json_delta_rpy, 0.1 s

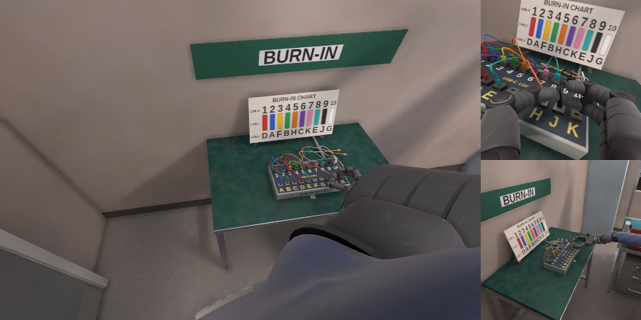R 368 -795 96, 94 -21 -27, -18 -98 13, 13, tips 0 -19 158, 15 17 160, -15 17 160. Base. Head -35 50. Camera 112 -53 954, 53 -36 -77, -57 -82 0

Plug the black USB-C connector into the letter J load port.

{"arm": {"position": {"x": 0.3, "y": 0.3, "z": 1.6}, "rotation": {"roll": 0.9, "pitch": 0.2, "yaw": -3.8}, "grip": 0.08}}
